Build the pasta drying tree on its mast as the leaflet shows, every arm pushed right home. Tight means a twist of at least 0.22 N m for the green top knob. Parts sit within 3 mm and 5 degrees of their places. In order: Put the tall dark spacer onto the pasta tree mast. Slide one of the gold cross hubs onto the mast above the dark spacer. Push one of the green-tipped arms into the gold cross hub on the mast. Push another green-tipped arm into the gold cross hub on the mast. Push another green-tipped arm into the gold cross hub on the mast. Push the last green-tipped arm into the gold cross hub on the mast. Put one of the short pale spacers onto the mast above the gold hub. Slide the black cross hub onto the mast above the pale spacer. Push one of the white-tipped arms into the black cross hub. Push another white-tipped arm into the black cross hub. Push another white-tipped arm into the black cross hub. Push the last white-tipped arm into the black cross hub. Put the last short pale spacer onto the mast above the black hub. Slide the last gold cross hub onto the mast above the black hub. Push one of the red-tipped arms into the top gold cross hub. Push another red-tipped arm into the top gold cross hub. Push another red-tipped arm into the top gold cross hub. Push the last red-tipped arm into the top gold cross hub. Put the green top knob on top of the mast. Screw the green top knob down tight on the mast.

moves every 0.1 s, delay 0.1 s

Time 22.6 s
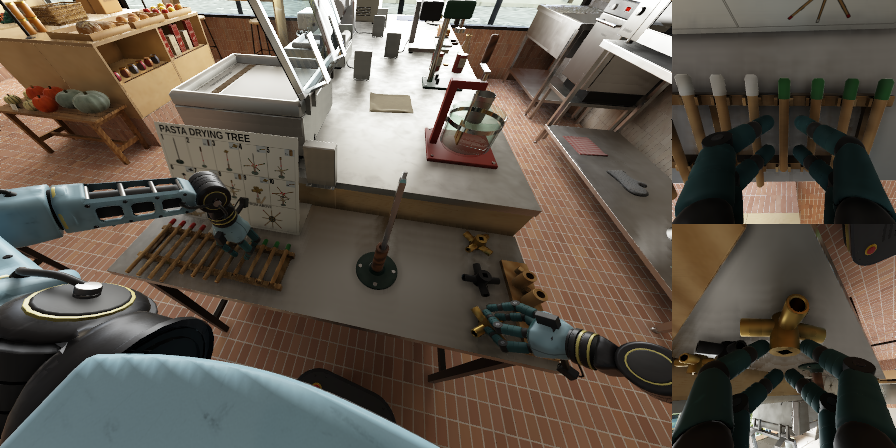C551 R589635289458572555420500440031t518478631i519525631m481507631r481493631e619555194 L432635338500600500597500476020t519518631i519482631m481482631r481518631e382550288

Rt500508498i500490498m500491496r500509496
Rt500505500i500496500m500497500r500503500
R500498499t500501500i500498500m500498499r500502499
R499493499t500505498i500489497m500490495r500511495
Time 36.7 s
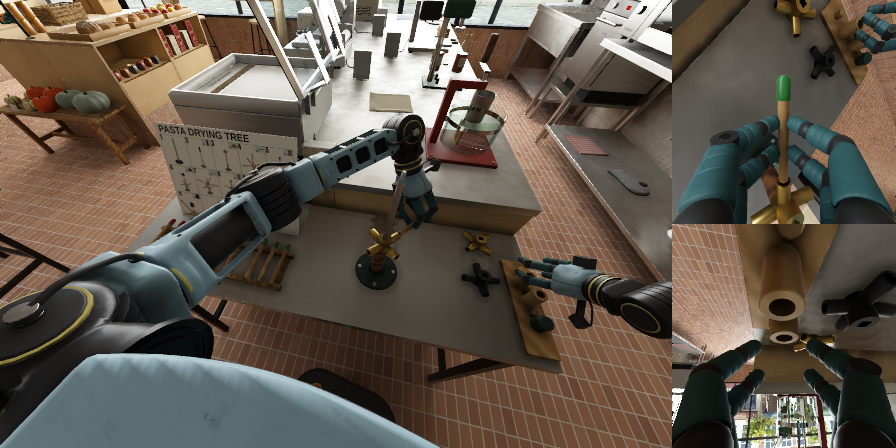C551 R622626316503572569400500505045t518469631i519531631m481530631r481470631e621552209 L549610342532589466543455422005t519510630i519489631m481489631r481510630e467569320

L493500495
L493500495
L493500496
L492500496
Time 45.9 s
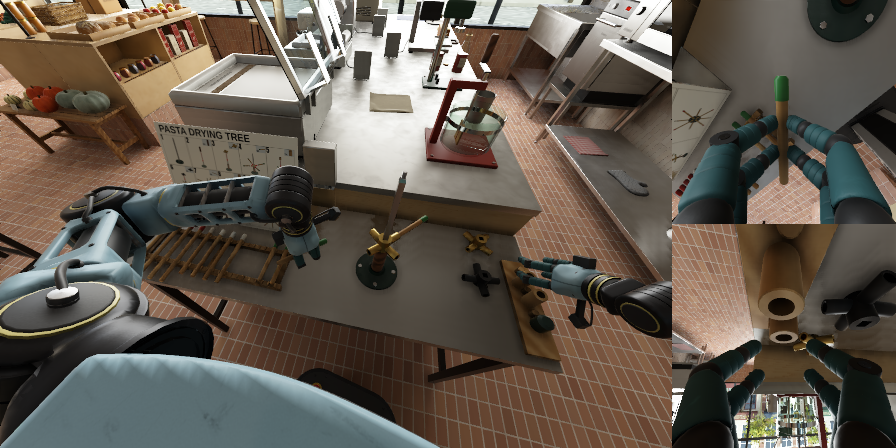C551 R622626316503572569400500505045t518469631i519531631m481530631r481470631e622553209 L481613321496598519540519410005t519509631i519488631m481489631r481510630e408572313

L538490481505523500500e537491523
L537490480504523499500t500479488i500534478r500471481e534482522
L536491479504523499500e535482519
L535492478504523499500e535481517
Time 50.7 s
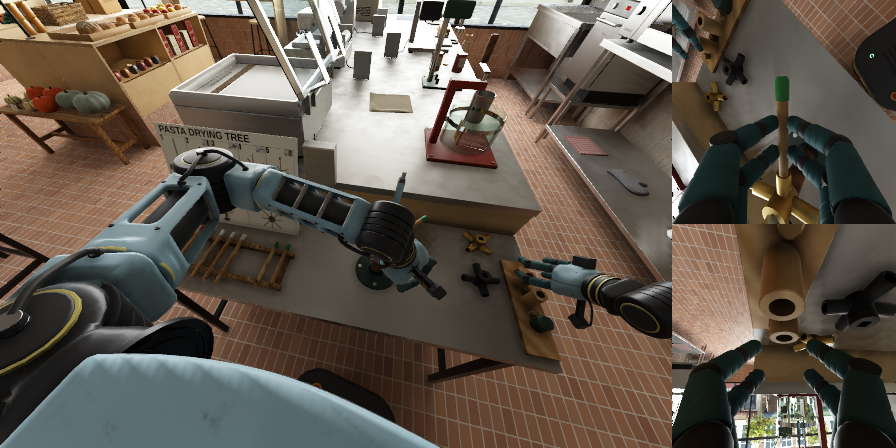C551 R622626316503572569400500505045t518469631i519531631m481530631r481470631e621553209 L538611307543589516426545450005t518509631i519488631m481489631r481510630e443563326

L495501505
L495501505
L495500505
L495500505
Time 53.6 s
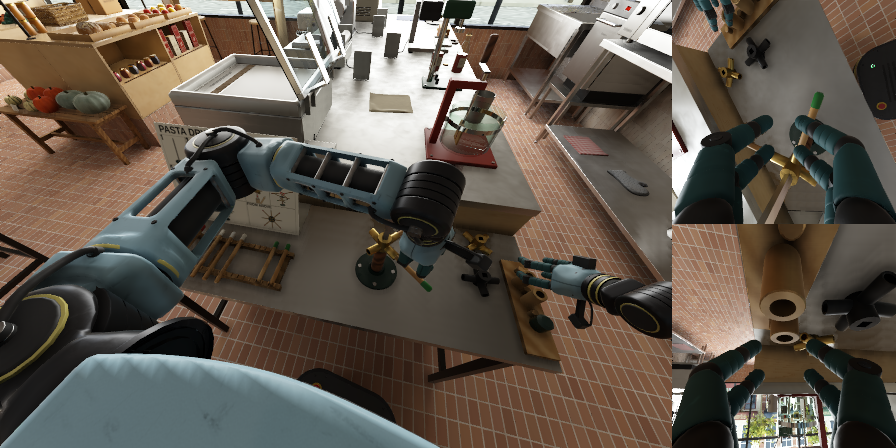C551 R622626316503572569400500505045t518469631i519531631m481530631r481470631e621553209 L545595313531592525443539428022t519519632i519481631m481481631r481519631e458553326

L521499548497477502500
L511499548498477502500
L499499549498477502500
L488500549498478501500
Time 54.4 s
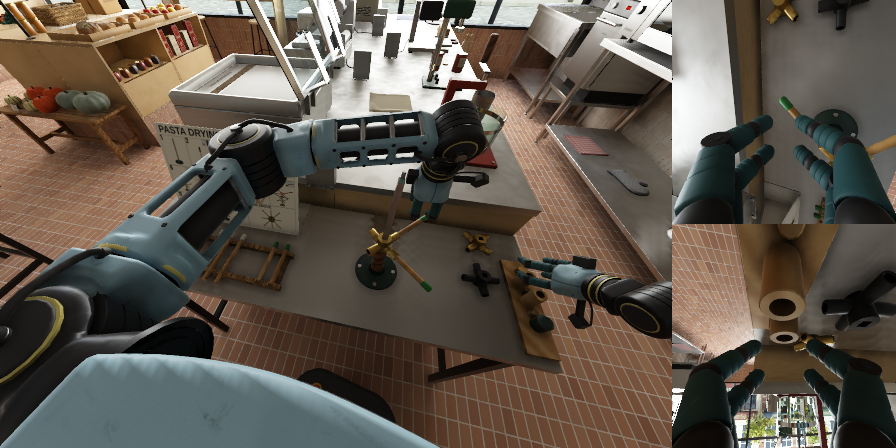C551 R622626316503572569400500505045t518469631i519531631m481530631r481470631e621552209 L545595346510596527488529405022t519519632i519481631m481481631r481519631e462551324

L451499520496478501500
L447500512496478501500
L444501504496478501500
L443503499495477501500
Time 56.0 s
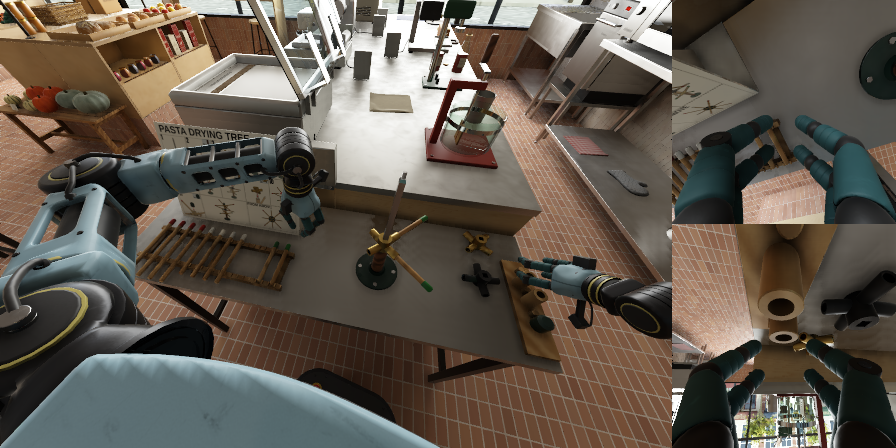C551 R622626316503572569400500505045t518469631i519531631m481530631r481470631e622553209 L472615340495600506582507443022t519519632i519481631m481481631r481519631e400560311

L449526482497477497500
L450527483497478497500
L459531485498482497500
L470535489498487498500
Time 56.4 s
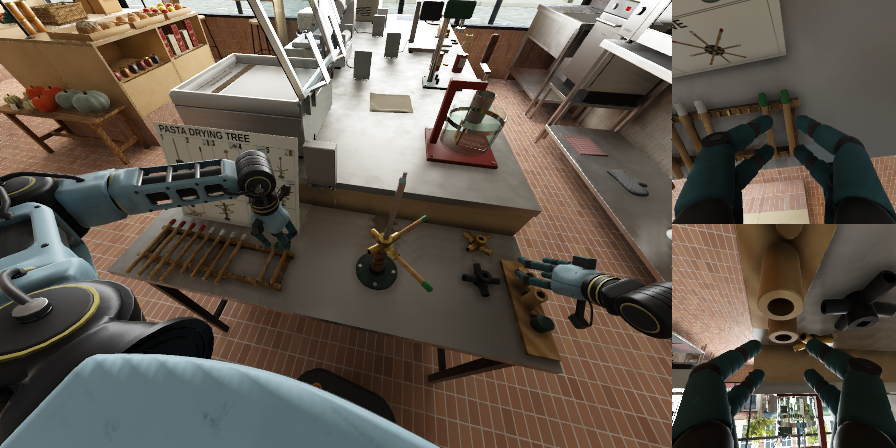C551 R622626316503572569400500505045t518469631i519531631m481530631r481470631e622553209 L455624335499600501594502467022t519519632i519481631m481481631r481519631e388556297

L484532494499493499500
L493525497
L498515499
hold
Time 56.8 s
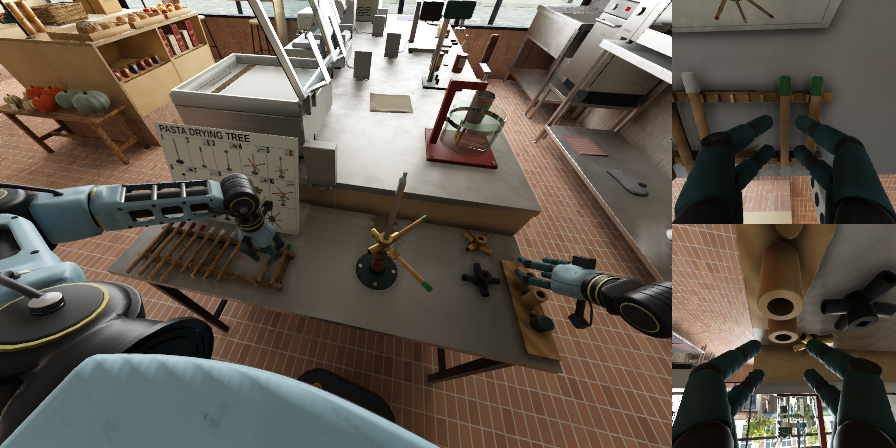C551 R622626316503572569400500505045t518469631i519531631m481530631r481470631e622553209 L449635332500600500597500475022t519519632i519481631m481481631r481519631e386557295

hold
hold
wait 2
L501499499
hold
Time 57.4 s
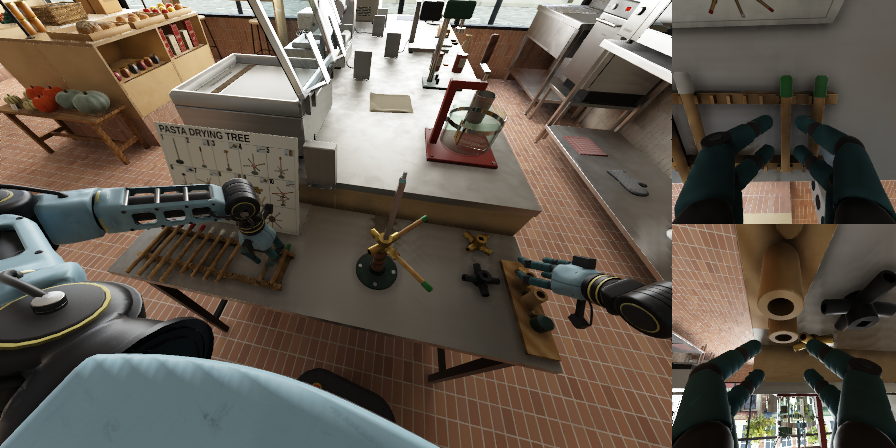C551 R622626316503572569400500505045t518469631i519531631m481530631r481470631e622553209 L449636333500600500597500475022t519519632i519481631m481481631r481519631e386557295

L501499499
hold
hold
hold
L500504499
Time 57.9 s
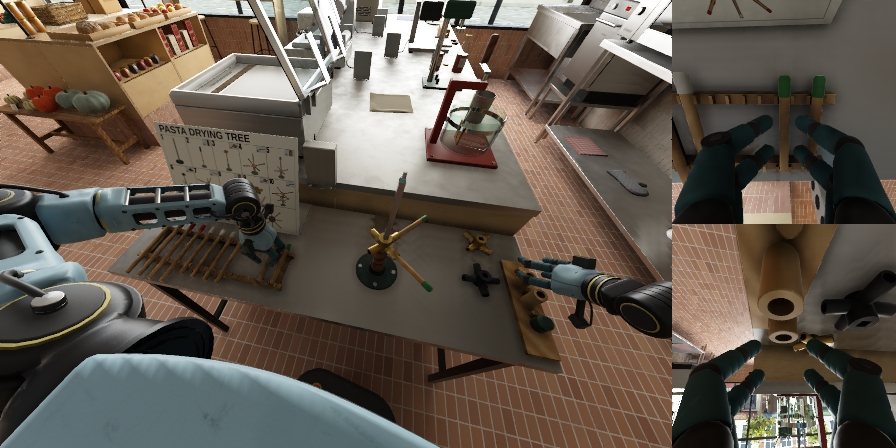C551 R622626316503572569400500505045t518469631i519531631m481530631r481470631e622553209 L449636332500600500597500475022t519519632i519481631m481481631r481519631e387557295

L500509499500499500500t500494500i500506500m500505500r500495500
L500512499
L500512499t500494500i500506500m500505500r500495500
Lt500494500i500506500m500506500r500495500
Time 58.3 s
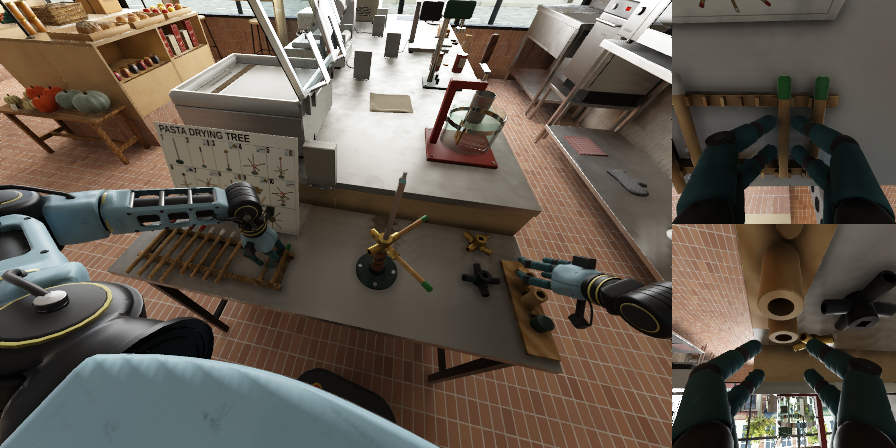C551 R622626316503572569400500505045t518469631i519531631m481530631r481470631e622553209 L449640332500600500597500476011t519513632i519486631m481486631r481515631e387558296

L499503499t500494500i500506500m500505500r500495500
Lt500499499i500501499m500501499r500495500
Lt500493497i500508497m500507497r500494498
Lt500485493i500520490m500520490r500482491
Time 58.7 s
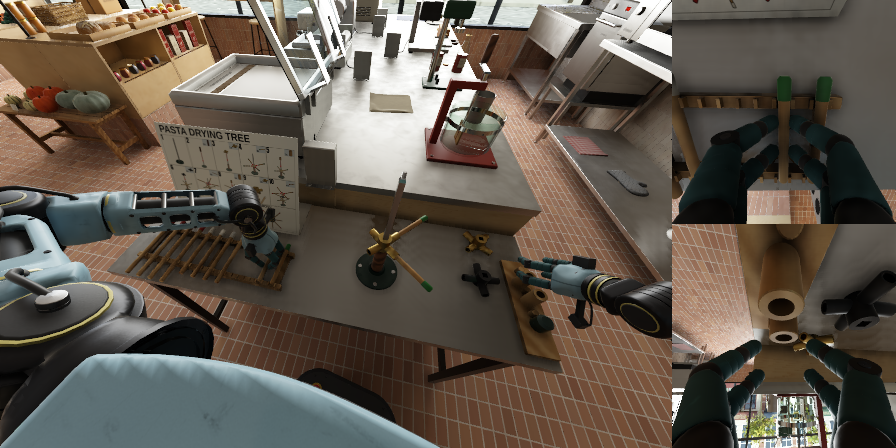C551 R622626316503572569400500505045t518469631i519531631m481530631r481470631e622553209 L449640332500600500597500476008t519512632i519487632m481487631r481512632e387559296

Lt500478489i500531482m500530483r500472483
L500493499t500477487i500533479m500532480r500469480
L501485500500500499500r500470481
L506472502500497498500t500478488
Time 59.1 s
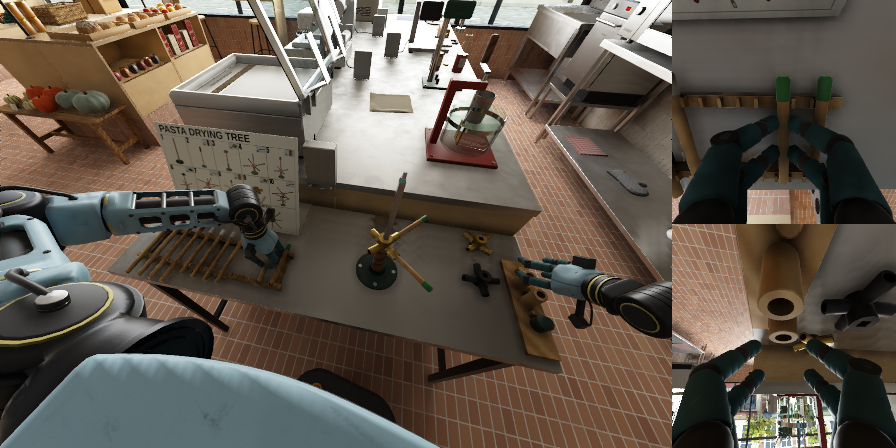C551 R622626316503572569400500505045t518469631i519531631m481530631r481470631e622553209 L449638332500600500597500476005t519510631i519488631m481489631r481510631e387558296

L512462504500493496500
L523458508501488493500
L534459513501484490500
L543466516501481488500
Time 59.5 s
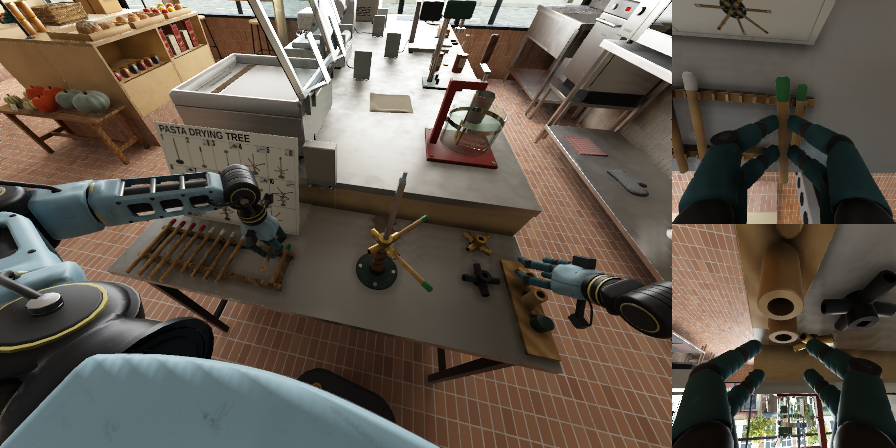C551 R622626316503572569400500505045t518469631i519531631m481530631r481470631e622553209 L457625335507600501599493488005t519510631i519489631m481489631r481510631e387556297

L549473519502480487500
L552479520503480488500
L554482520504480488500
L555483520505480488500
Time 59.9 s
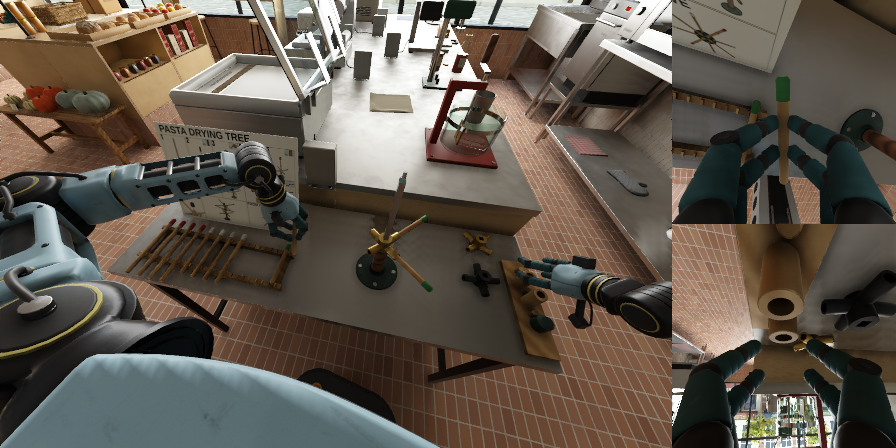C551 R622626316503572569400500505045t518469631i519531631m481530631r481470631e622553209 L475617342520598507597479512005t519510631i519489631m481489631r481510631e395560305

L556484520506479488500e529507526
L556484520507479488500
L556484520508480489500
L554487516508481490500
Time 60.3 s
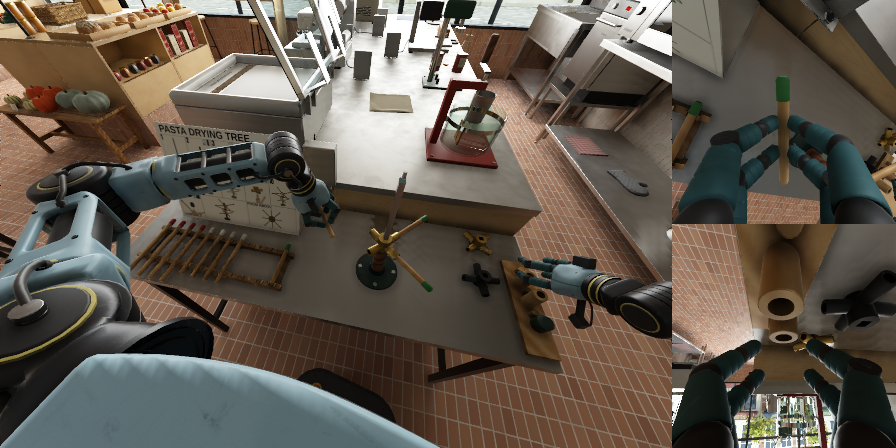C551 R622626316503572569400500505045t518469631i519531631m481530631r481470631e622552209 L495611350530593520588465533005t519510631i519489631m481489631r481510631e406562314

L550491512508483491500
L538498503506488493500
L524503496504494496500
L510504494
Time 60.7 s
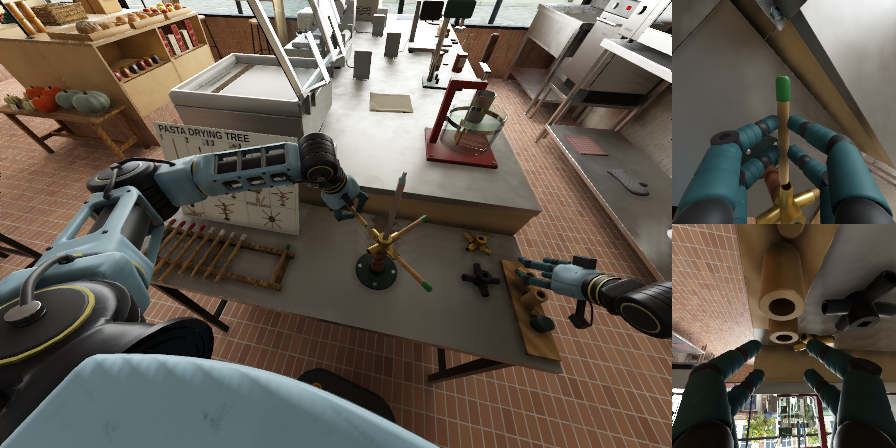C551 R622626316503572569400500505045t518469631i519531631m481530631r481470631e621552209 L509609352533589531578456544005t519510631i519489631m481489631r481510631e416565320

hold
L500501498
hold
hold
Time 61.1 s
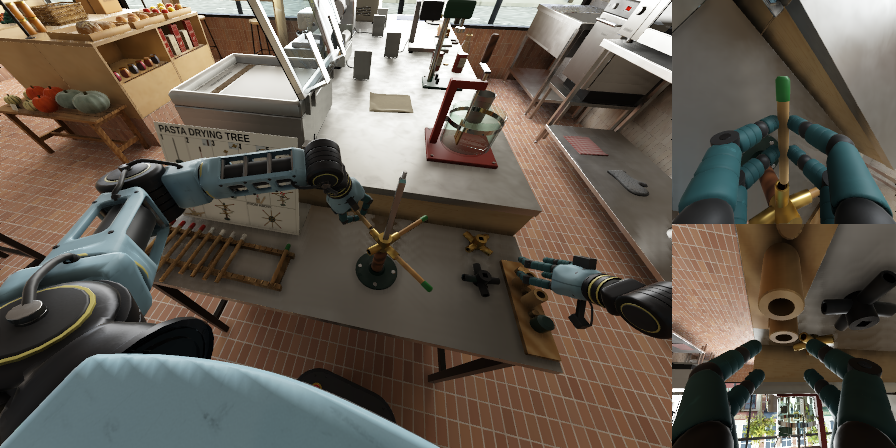C551 R622626316503572569400500505045t518469631i519531631m481530631r481470631e622552209 L511610351533589532578455544005t519510631i519489631m481489631r481510631e417566320

hold
hold
L498500499
hold
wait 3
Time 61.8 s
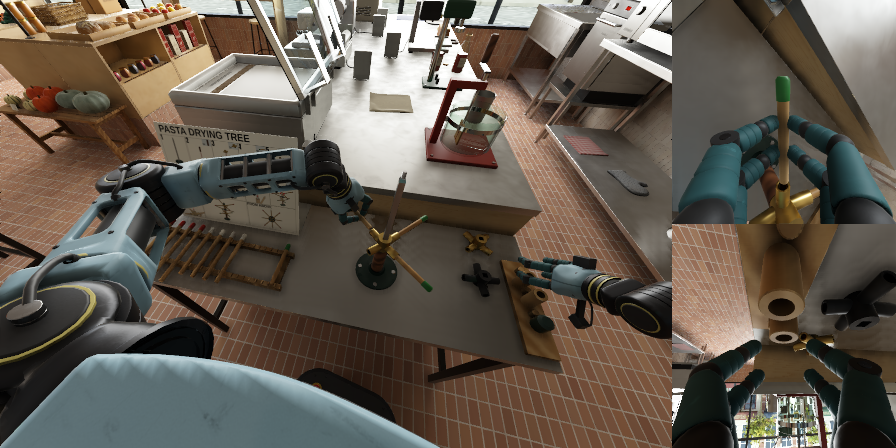C551 R622626316503572569400500505045t518469631i519531631m481530631r481470631e622552209 L510610351533589532578455544005t519510631i519489631m481489631r481510631e417566320

L499500498500501500500
L499500497500502500500t500479489i500533479r500470481
L501500495
L502500494
L503501493
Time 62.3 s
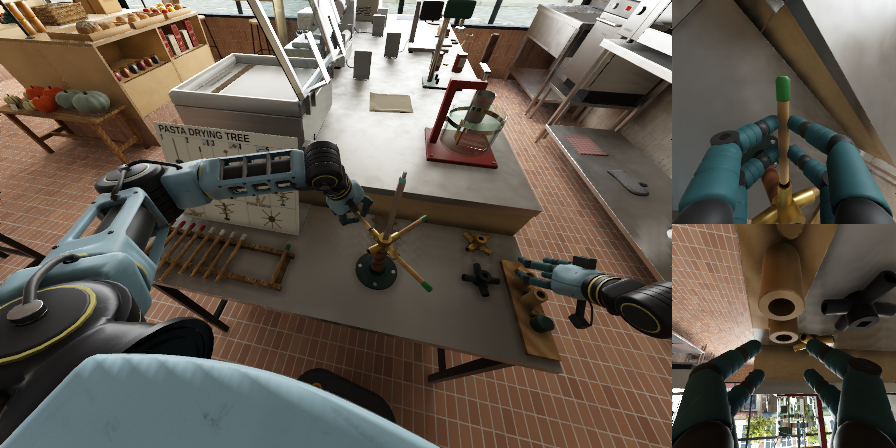C551 R622626316503572569400500505045t518469631i519531631m481530631r481470631e622552209 L511610350534589531579455542005t519510631i519489631m481489631r481510631e417566320

L503501493
L503500494
L503500494
L503500494
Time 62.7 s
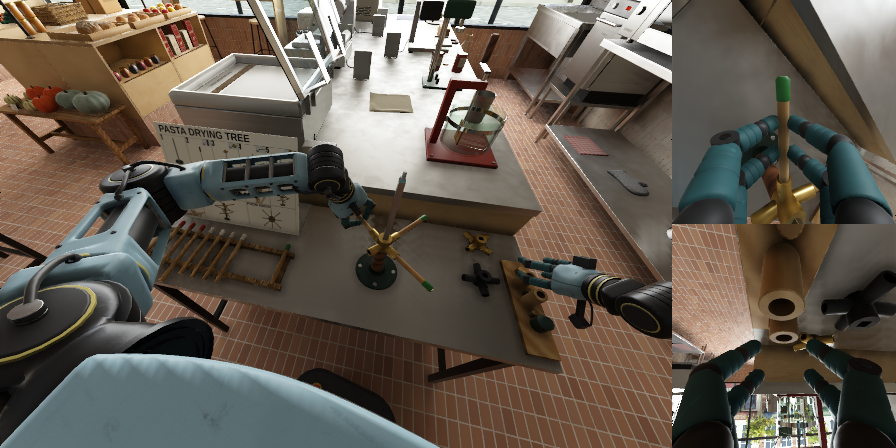C551 R622626316503572569400500505045t518469631i519531631m481530631r481470631e622552209 L512611348534589531579455542005t519510631i519489631m481489631r481510631e418566320

L503501493
L503500493
L503500493
L503500494
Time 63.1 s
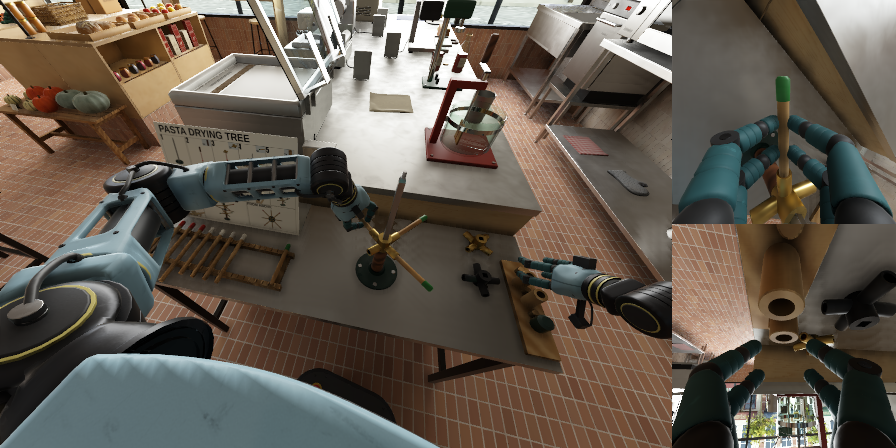C551 R622626316503572569400500505045t518469631i519531631m481530631r481470631e622552209 L514611346534589531579455543005t519510631i519489631m481489631r481510631e419567320

L503500494
L503500494
L502500494
L502501494
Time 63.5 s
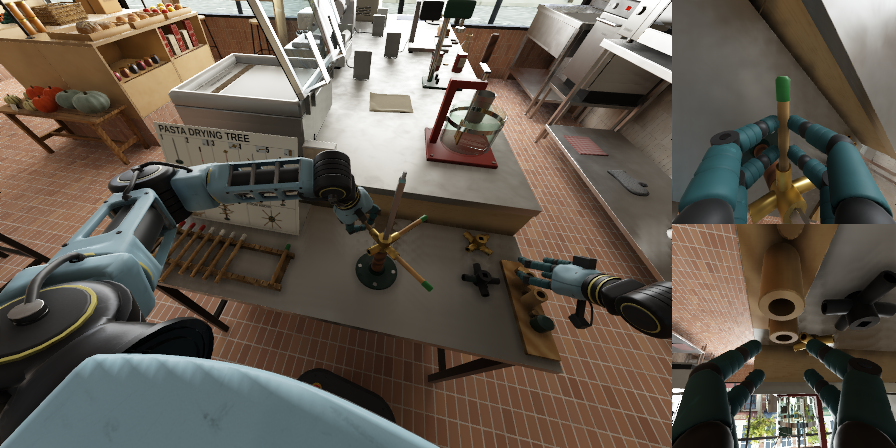C551 R622626316503572569400500505045t518469631i519531631m481530631r481470631e622552209 L515611344534589531579455542005t519510631i519489631m481489631r481510631e420567321

L502501493
L503500493
L504500492
L499499499t499480489m500531481r500469479
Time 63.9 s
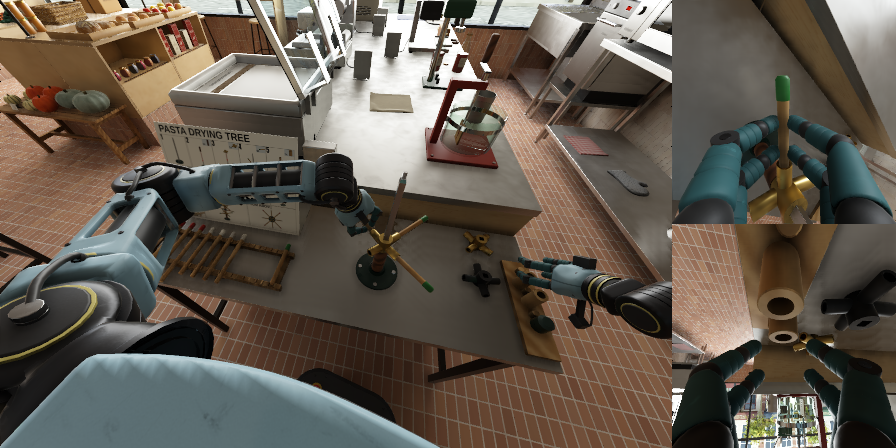C551 R622626316503572569400500505045t518469631i519531631m481530631r481470631e622552208 L516611343534589532578455543005t519510631i519489631m481489631r481510631e421567320

hold
hold
hold
L500500499
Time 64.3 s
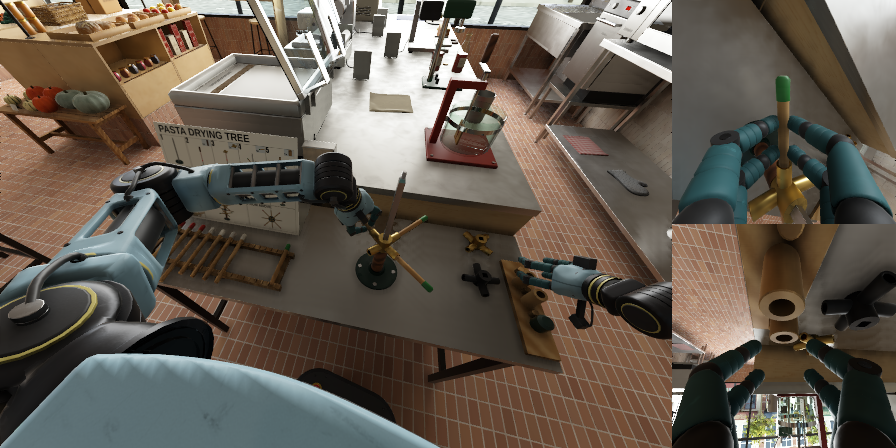C551 R622626316503572569400500505045t518469631i519531631m481530631r481470631e621552209 L515611343534589532579455543005t518510631i519489631m481489631r481510631e420567321

hold
Lt500486494i500523488m500521490r500479489
Lt500497499i500506498m500505498r500495498
Lt500502500i500498500m500499500r500502500
Lt500503500i500496500m500496500r500503500
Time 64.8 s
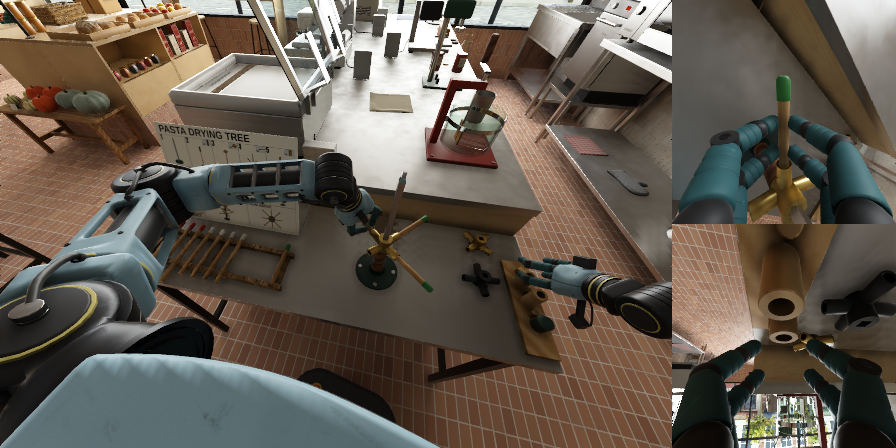C551 R622626316503572569400500505045t518469631i519531631m481530631r481470631e622553209 L515611343534589531579455543008t519512631i519487632m481488631r481512631e421567321

Lt500506500i500494500m500494500r500506500
Lt500507500i500494500m500493500r500507500
L498498499t500505500i500496500m500496500r500505500
L496494499r500502500
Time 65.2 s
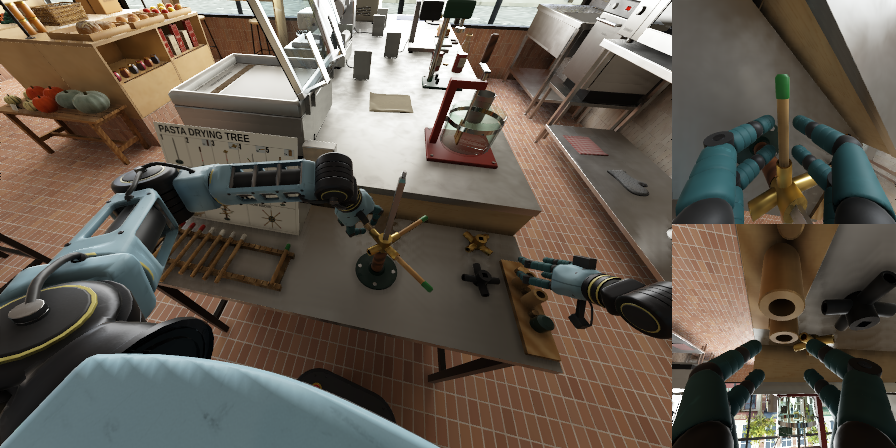C551 R622626316503572569400500505045t518469631i519531631m481530631r481470631e621553209 L515611343534589531579455542021t519518631i519481632m481482631r481518631e420567321

L491488500500501500500
L484482506498504502500i500500499
L474480510497508504500
L462485505495512506500
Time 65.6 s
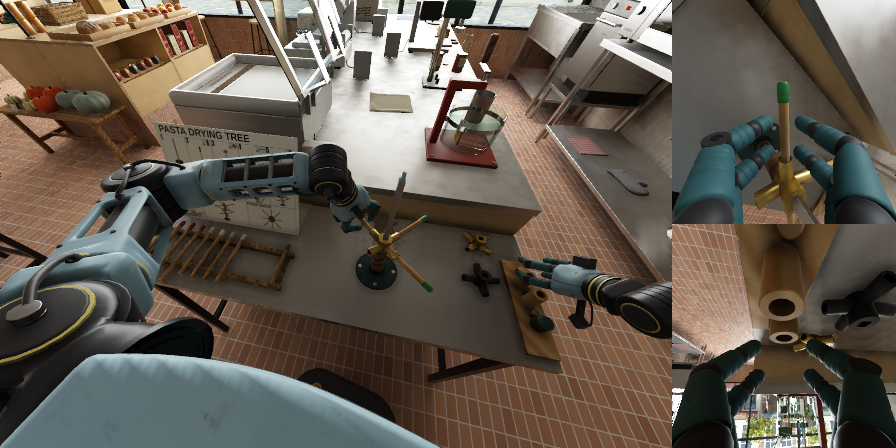C551 R622626316503572569400500505045t518469631i519531631m481530631r481470631e621552209 L511606345533590528581457540021t519519631i519481631m481481631r481519631e417565320

L452492495494516508500
L446498486493518509500
L445501482493519510500
L447505481494519511500
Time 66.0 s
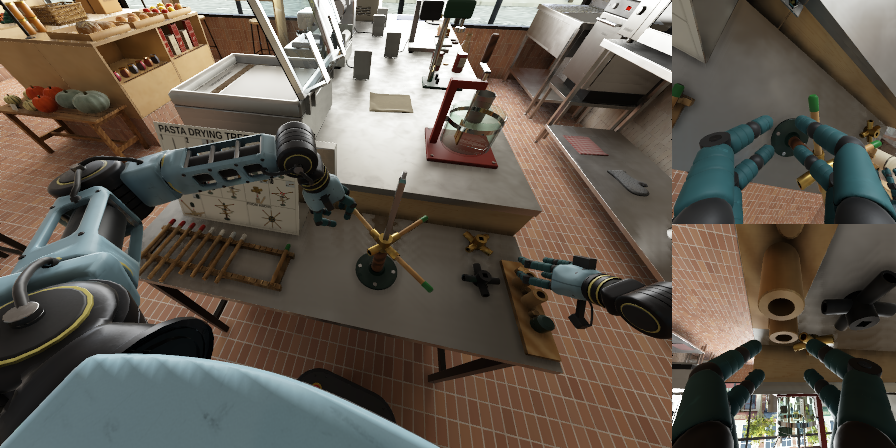C551 R622626316503572569400500505045t518469631i519531631m481530631r481470631e622553209 L493604342529594516591468525021t519519631i519481631m481481631r481519631e404560313

L449510482495519512500
L452517483495519512500
L454523484496519512500
L457530484496519512500
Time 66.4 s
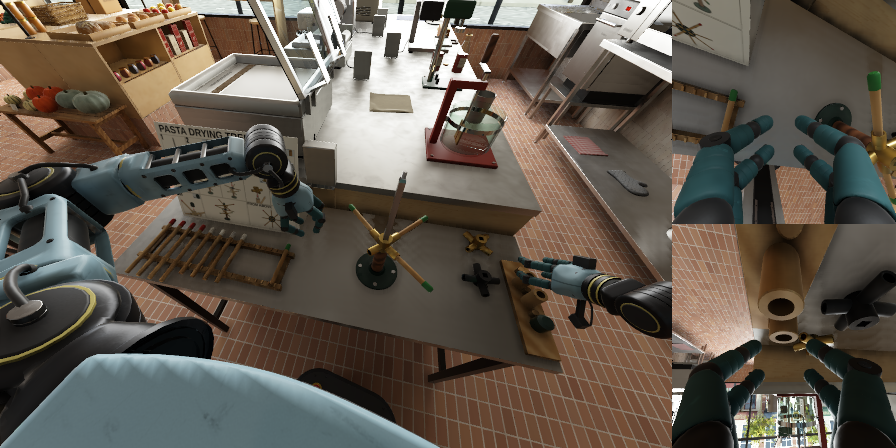C551 R622626316503572569400500505045t518469631i519531631m481530631r481470631e622552209 L476610336518598505598482504021t519519631i519481631m481481631r481519631e395558306

L459535485497518512500
L462539486498518512500
L466541488499516511500
L475542491500513508500
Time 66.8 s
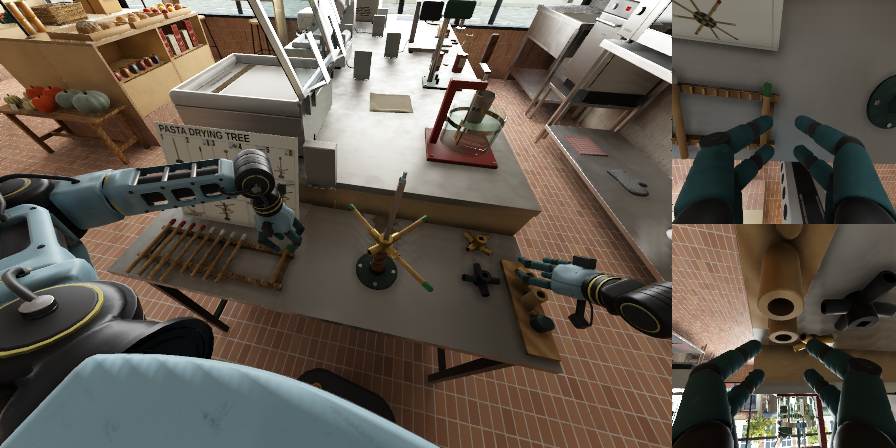C551 R622626316503572569400500505045t518469631i519531631m481530631r481470631e622553209 L462623331505600500598495483021t519519631i519481631m481481631r481519631e390558300

L484540494500508505500
L492532496
L497521497
L499511498
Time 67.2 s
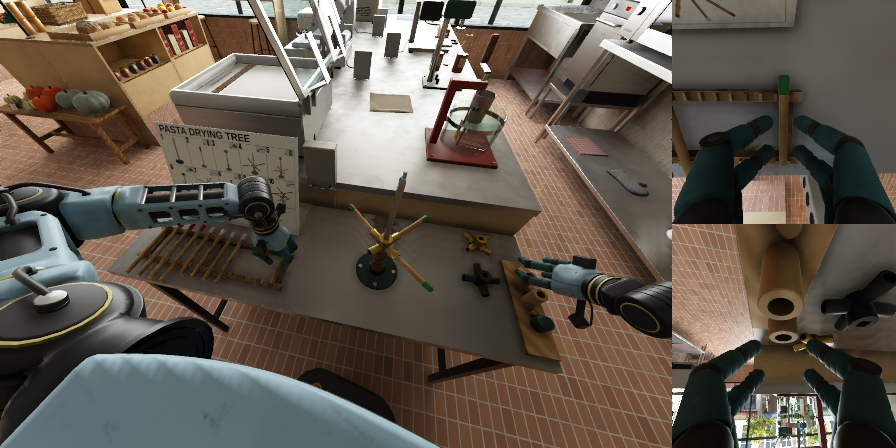C551 R622626316503572569400500505045t518469631i519531631m481530631r481470631e622552209 L458635330501600500597499476021t519519631i519481631m481481631r481519631e390561300

hold
hold
hold
L500503501
L500508502t500494500i500504501m500505500r500495500
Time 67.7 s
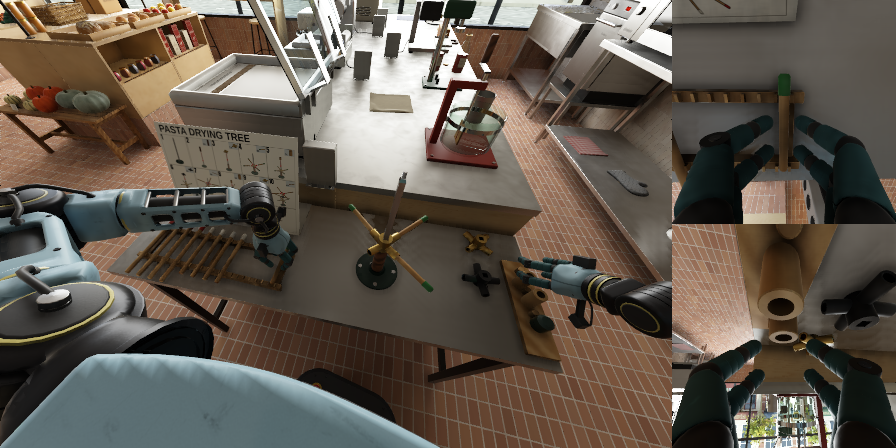C551 R622626316503572569400500505045t518469631i519531631m481530631r481470631e622553209 L458636330501600500597499476021t519519631i519481631m481481631r481519631e390561300

L500511502500501501500
L500511501t500494500i500504500m500505500r500495500
L500507500t500494500i500506500m500505500r500495500
Lt500494500i500506500m500505500r500495500
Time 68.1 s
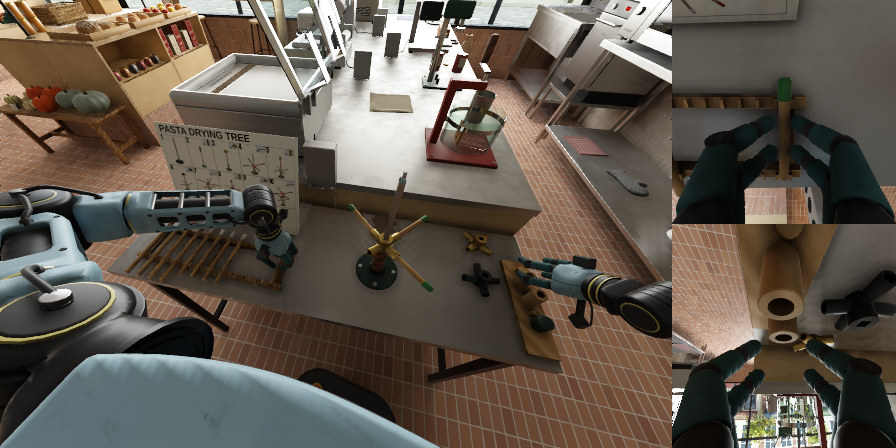C551 R622626316503572569400500505045t518469631i519531631m481530631r481470631e622552209 L458640331500600500597500475012t519513631i519485631m481486631r481514631e392563301

L499501499t500499500m500501500r500495500
Lt500495498i500507498m500506498r500494498
Lt500487493i500519490m500519490r500483491
L499500499t500479488i500530482m500530482r500472483
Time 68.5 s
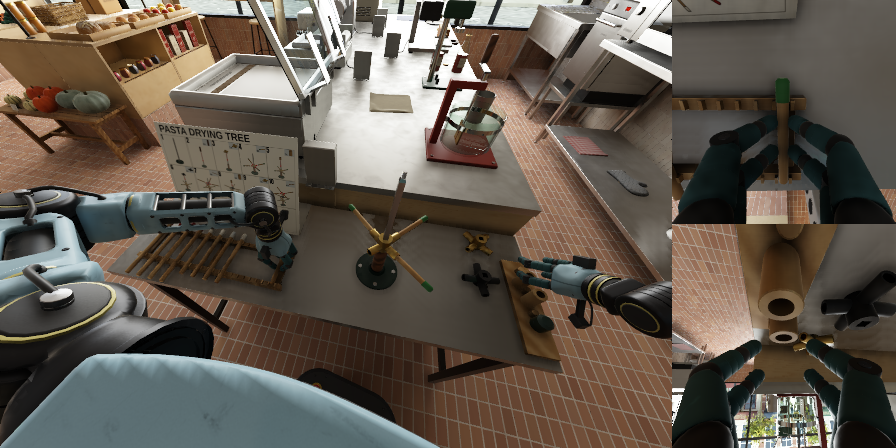C551 R622626316503572569400500505045t518469631i519531631m481530631r481470631e622553209 L458640331500600500597500475008t519511632i519487632m481487631r481511631e391563301

L499494499t500478487i500532479m500532480r500470480
L499487499500499500500r500471481
L501477498501496500500t500479489r500471482
L504471497501491501500
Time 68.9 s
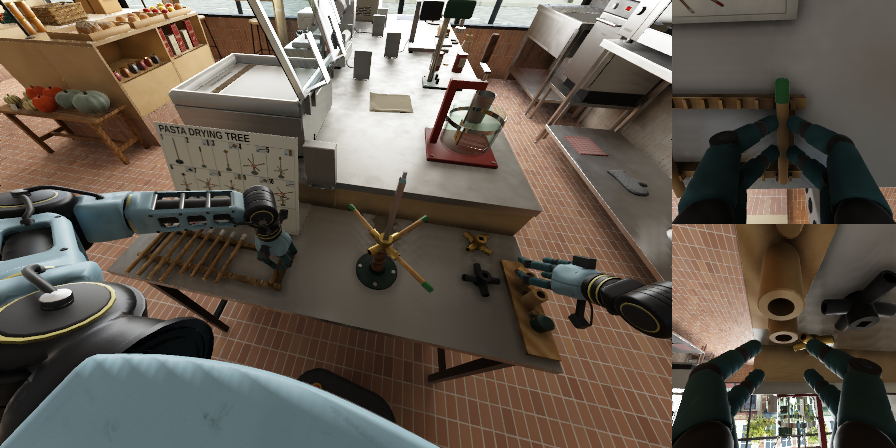C551 R622626316503572569400500505045t518469631i519531631m481530631r481470631e622553209 L458638330500600500597500476005t519509630i519488631m481488631r481510630e391562300

L507473496501486502500
L509480495501481504500
L511485494501479504500e512501513
L511488494501478505500
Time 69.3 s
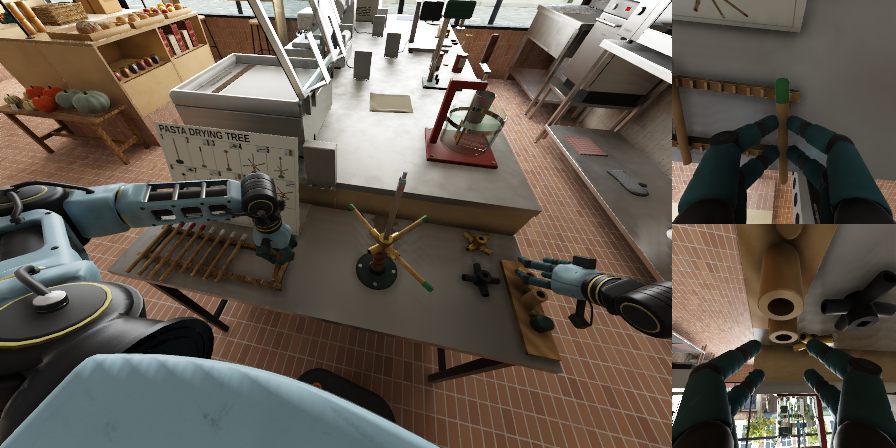C551 R622626316503572569400500505045t518469631i519531631m481530631r481470631e622553209 L461629329497600501600503493005t519509630i519488631m481489631r481510630e392561303

L511488494501477504500
L511488493500477504500
L511488493500477504500
L512489493499478505500
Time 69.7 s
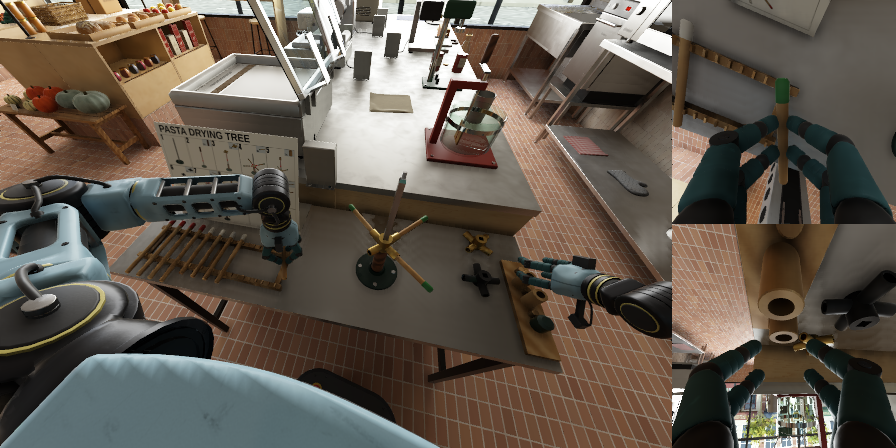C551 R622626316503572569400500505045t518469631i519531631m481530631r481470631e622553209 L465625327491600500597508521005t519509630i519488631m481489631r481510630e397562307

L512490494499478505500
L512490494499478505500
L512490493499478504500
L512491493499478504500
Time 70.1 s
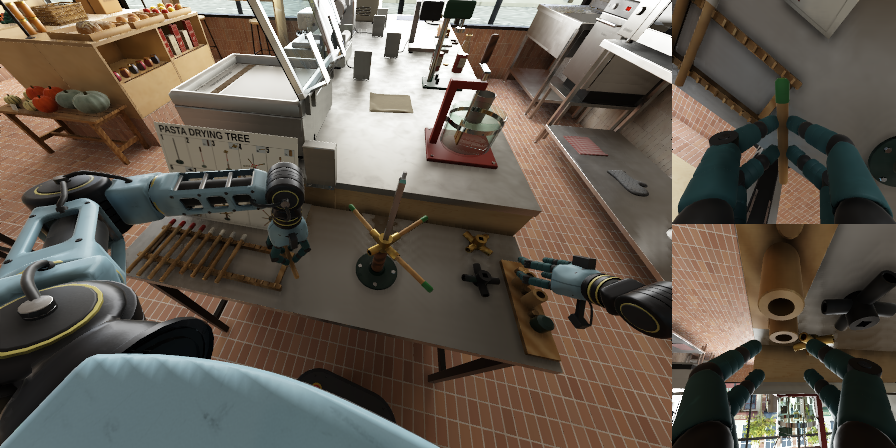C551 R622626316503572569400500505045t518469631i519531631m481530631r481470631e622553209 L469621325486599496587515546005t519509630i519488631m481489631r481510630e403564312

L513492493498478504500
L513493493498477504500
L513493493497477504500
L513493492497478503500
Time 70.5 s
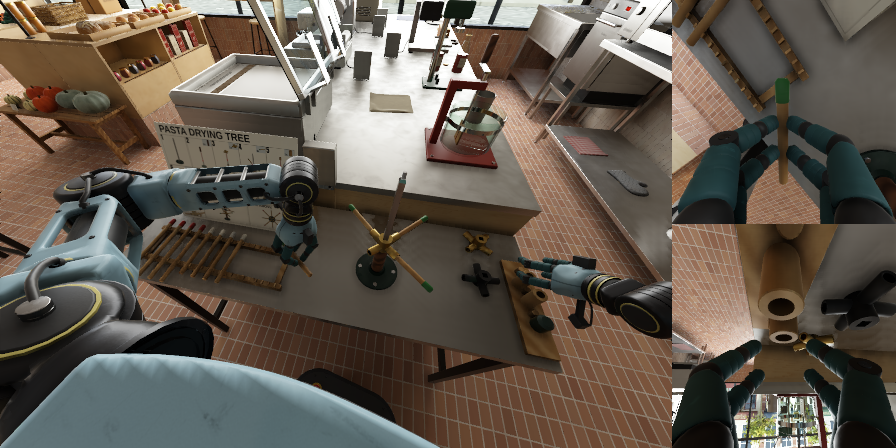C551 R622626316503572569400500505045t518469631i519531631m481530631r481470631e622553209 L474618323483598490571520568005t519509630i519488631m481489631r481510630e408566315

L513493492497478503500
L513494492497478503500
L513494493497478503500
L513494493497478503500
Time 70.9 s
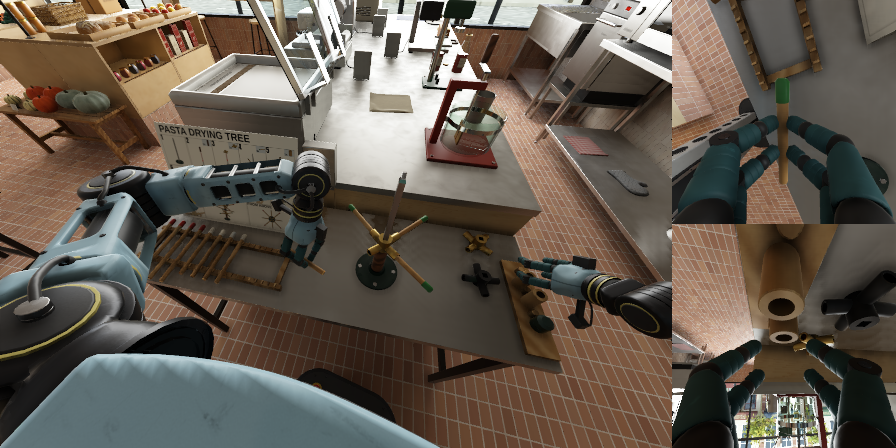C551 R622626316503572569400500505045t518469631i519531631m481530631r481470631e622553209 L478616320482597481549525584005t519509630i519488631m481489631r481510630e413567318

L513494493496478502500e510500505
L513494493496477502500e508500504
L513494493496477501500e508498504
L513493492496478501500e506499503
